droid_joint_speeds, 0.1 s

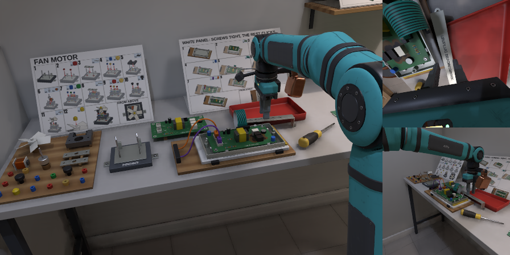R joints -9 9 93 0 78 92, 739 106 68, 0 0 -100, 99 12 0, 32. Camera -210 266 566, 86 9 -50, 5 -100 -8

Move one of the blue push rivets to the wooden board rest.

[-0.03, -0.34, 0.38, 0.00, -0.02, -0.10, 0.71]
